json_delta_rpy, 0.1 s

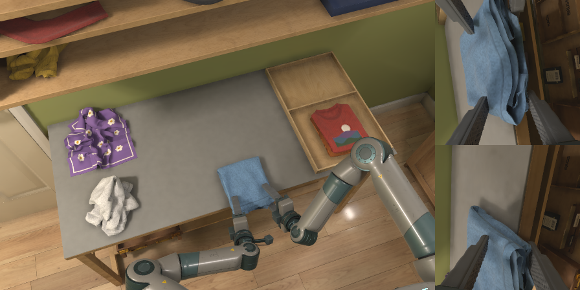R 612 28 811, 84 12 -53, -53 0 -85, 60. L 598 157 810, 83 -16 -53, -53 -1 -84, 61. Base. Camera 133 369 2191, 47 -14 -87, -30 -95 -1

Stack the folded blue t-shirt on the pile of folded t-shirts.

{"right": {"position": {"x": -4.0, "y": 0.0, "z": 2.6}, "rotation": {"roll": -0.1, "pitch": 0.2, "yaw": 0.0}, "grip": 0.39}, "left": {"position": {"x": -2.4, "y": 0.0, "z": 4.3}, "rotation": {"roll": -0.3, "pitch": -0.5, "yaw": 0.0}, "grip": 0.40}}
